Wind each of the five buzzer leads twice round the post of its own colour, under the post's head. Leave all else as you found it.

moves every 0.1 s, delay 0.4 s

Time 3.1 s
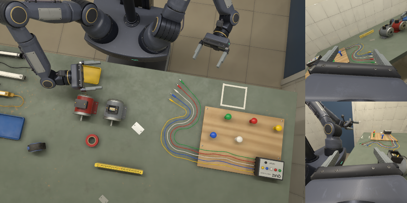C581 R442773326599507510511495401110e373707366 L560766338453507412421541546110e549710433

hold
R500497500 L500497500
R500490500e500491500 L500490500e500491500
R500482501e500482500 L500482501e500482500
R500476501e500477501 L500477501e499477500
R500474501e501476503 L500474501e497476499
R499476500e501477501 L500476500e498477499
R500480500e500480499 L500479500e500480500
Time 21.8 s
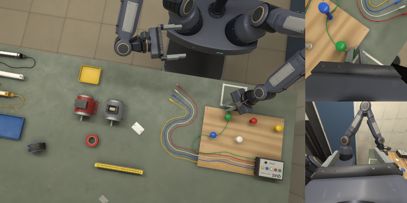C581 R532727348599507510511495401110e494676401 L591801291454587482463500593019e647686337

hold
L499499501
hold
hold
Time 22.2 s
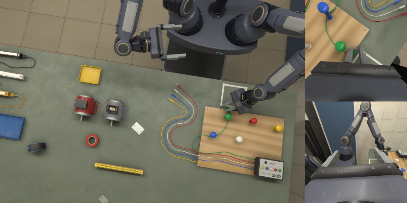C581 R532727348599507510511495401110e494676401 L590801291454587482463500593019e647686336

hold
hold
hold
L500487500
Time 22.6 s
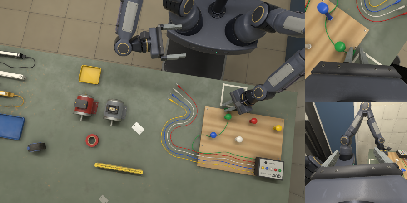C581 R532727348599507510511495401110e494676401 L590801291454587482463500593018e647686336

L498474501500501500500
L489467507499506499500
L476469514499511498500
L462483521500518496500e482494504
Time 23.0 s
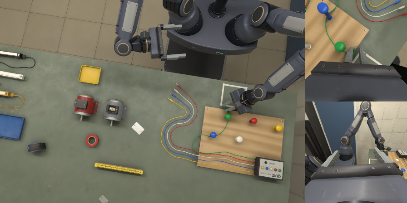C581 R532727348599507510511495401110e494676401 L590801291454587482463500593018e646686336

L452499526500524495500
L448508528499526495500
L446508529499526494500
L449507529499525494500
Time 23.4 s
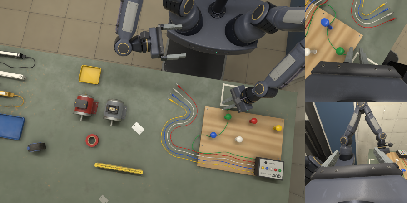C581 R532726348599507510511495401110e494676401 L583788295454588487475501597018e641679345

L449508529499526495500
L449510528499527495500
L452512526499525495500
L463514521500520496500
